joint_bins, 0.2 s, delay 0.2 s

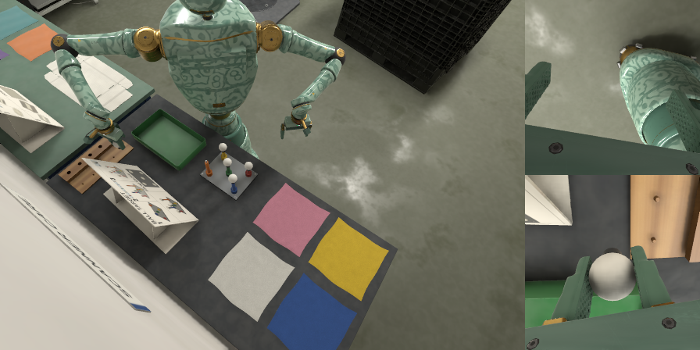R joints 72 98 -91 122 102 -80 83, 289 -467 129, -1 0 -100, -57 -82 1, 35. L joints 28 74 -45 128 95 -100 79, 322 340 100, 0 0 -100, 0 -100 0, 110. Torso joints 367. Base. Camera 1107 8 1227, -46 11 -88, 16 99 4

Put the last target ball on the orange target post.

128 112 137 143 132 111 152 2 128 128 128 128 128 128 128 255 128 128 128 128
